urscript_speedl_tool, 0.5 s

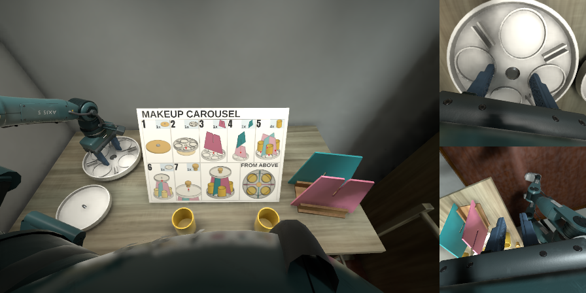R 450 341 71, -25 97 2, -8 0 -100, 25. L -402 548 450, -1 100 0, -28 0 -96, 63. Base. Head 19 48. Camera 582, 0 74 67, 100 0 0

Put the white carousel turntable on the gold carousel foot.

speedl(in_tool([0.000, 0.000, 0.000, 0.00, 0.00, 0.00]), a=5) # right
rq_move(197) # right
speedl(in_tool([0.000, 0.000, 0.000, 0.00, 0.00, 0.00]), a=5) # left
rq_move(75) # left
set_base([0.000, 0.000, 0.000])
set_head([0.00, 0.00])
